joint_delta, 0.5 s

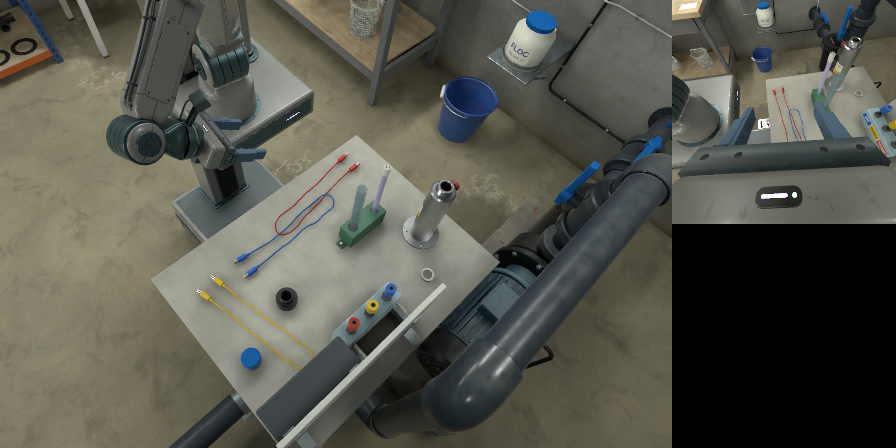R joints 9 15 -47 113 42 106 28, 353 -137 1182, 10 82 -56, 99 -10 3, 80. Torso joints 552. Base. Camera 834 -416 1867, -29 36 -88, 68 73 7

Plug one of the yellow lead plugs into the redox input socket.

R545672564376397504331491
